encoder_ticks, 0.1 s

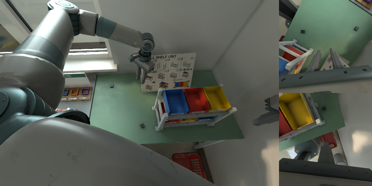R joints 83 65 -92 119 -97 84 -126, 505 -362 348, 0 1 -100, 1 -100 -1, 0. L joints 85 41 -109 102 -93 76 41, 549 242 255, -14 5 -99, 35 94 0, 36. Torso joints 939. Base. Head 27 58. Camera 118 30 869, 47 24 -85, 45 -89 0
2995,2790,996,3401,950,2998,612,0,3019,2511,808,3211,995,2908,2516,36,939,0,0,2048,2353,2708

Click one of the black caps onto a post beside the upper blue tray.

2995,2790,996,3401,950,2999,612,0,2974,2578,796,3186,952,2848,2547,36,939,0,0,2048,2352,2708
